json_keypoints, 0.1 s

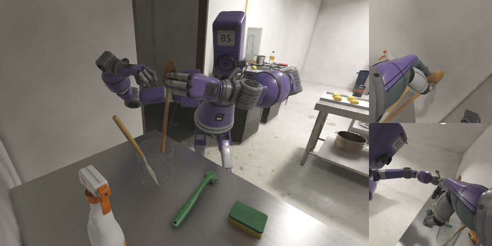R 318 -352 283, 9 64 -77, 54 62 57, 20, tips 17 22 106, 17 71 107, 6 44 74, -10 40 66. L 544 -265 375, -52 -85 1, -83 51 -22, 1, tips 15 -37 124, 21 -53 125, 4 -53 125, -13 -52 121. Camera 1081 -238 500, -90 2 -45, 1 100 2
{"right": {"points": [307.3, -428.2, 374.8, 306.6, -364.0, 271.5, 328.4, -339.3, 294.5], "thumb": [16.6, 22.3, 106.3], "index": [16.7, 71.3, 107.5], "middle": [6.2, 43.8, 74.1], "ring": [-10.0, 40.2, 65.9]}, "left": {"points": [607.1, -162.7, 374.1, 535.6, -259.6, 372.4, 553.3, -270.4, 377.0], "thumb": [15.2, -36.9, 123.7], "index": [21.1, -53.2, 125.2], "middle": [4.2, -53.0, 124.6], "ring": [-12.5, -52.4, 121.2]}}

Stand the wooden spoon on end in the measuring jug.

{"right": {"points": [307.5, -428.1, 374.9, 306.9, -363.9, 271.5, 328.6, -339.2, 294.6], "thumb": [16.3, 22.3, 106.4], "index": [16.6, 71.3, 107.4], "middle": [6.2, 43.8, 74.3], "ring": [-10.1, 40.2, 66.0]}, "left": {"points": [604.4, -156.2, 326.8, 533.4, -253.5, 327.6, 550.0, -263.5, 332.6], "thumb": [14.2, -52.7, 117.7], "index": [20.2, -41.9, 120.3], "middle": [4.5, -49.7, 122.5], "ring": [-12.2, -50.1, 120.2]}}
